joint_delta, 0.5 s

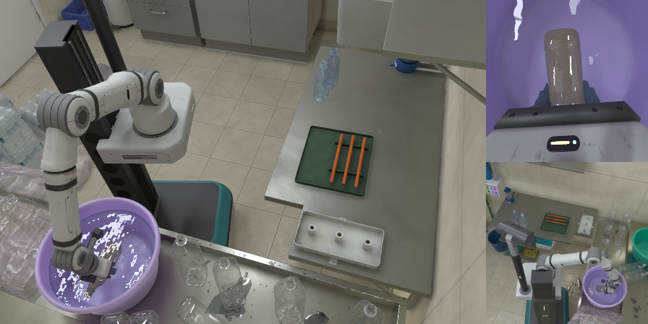R joints 99 53 95 0 45 -1, -25 -513 743, 4 22 -97, 99 -16 0, 50. Torso joints 478. Camera 526 -988 1892, -10 62 -78, 99 7 -8

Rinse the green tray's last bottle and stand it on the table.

R499468541499445502496
